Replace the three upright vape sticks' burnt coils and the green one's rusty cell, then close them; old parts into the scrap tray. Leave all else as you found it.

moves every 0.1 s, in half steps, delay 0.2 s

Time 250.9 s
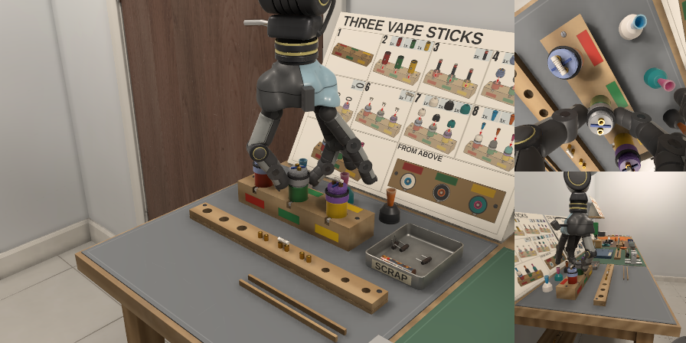C524 R512588449500600500600500506028t500474675i530595676m500525678r470602673e472432384

hold
Rr500496502
hold
R500500500500500500500
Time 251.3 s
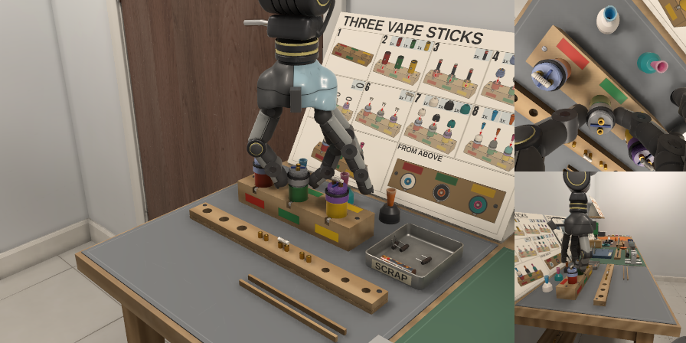C524 R512588449500600500600500490028t500474675i530595676m500525678r470598675e471432385

hold
hold
hold
R499500497500494500500t500504499m500493498r500499500
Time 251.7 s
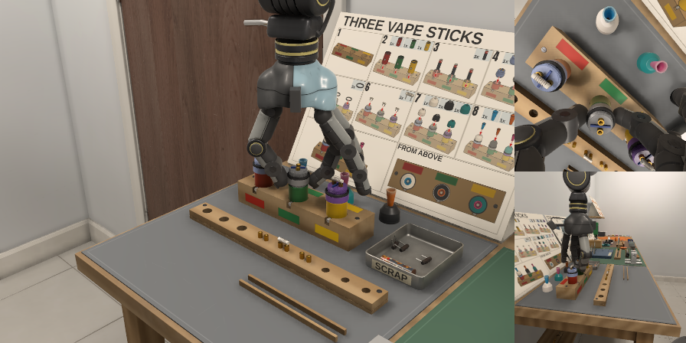C524 R512588449500600500600500490028t500474675i530595676m500525678r470596676e471432385

R499500497500486500500t500501500m500499500r500499500
R499500497500470500500t500499500m500501500r500501500
R499500497500450500500r500501500
R500500500500428500500t500499500
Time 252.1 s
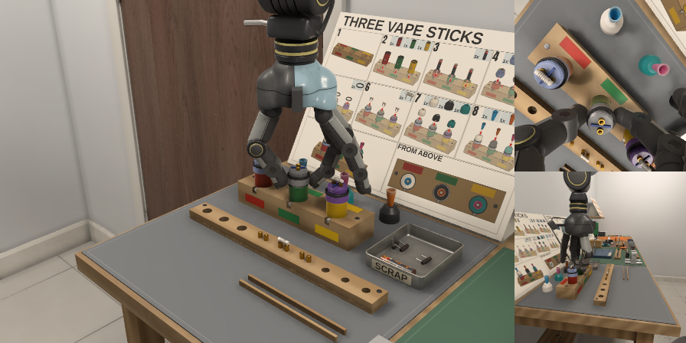C524 R512588449500600500600499502030t500473676i530595676m500526678r470596676e472432384

R499500502500410500500t500498500m500500499
R500500500500404500500t500496500m500503500
R500500500500404500500t500496500m500504500
R500500500500404500500i500502499r500502499
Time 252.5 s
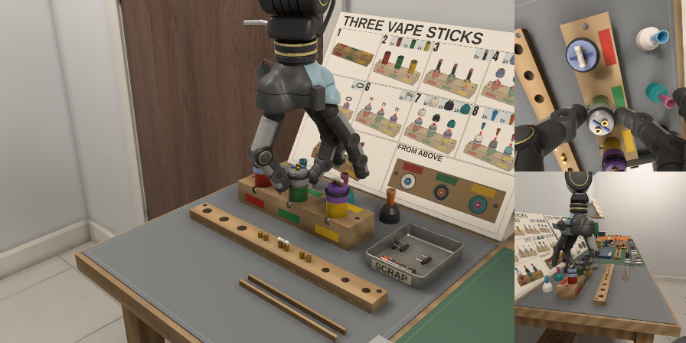C524 R512588449501600501579499561034t500471676i530595676m500528678r470596676e479432379

R500500500498404499500t500497500i500515492r500515492
R501500498498404499500i500520489r500520487
R500500500500406500500t500502500i500526483m500499500r500524483
R500500500499418502500t500505500m500496500
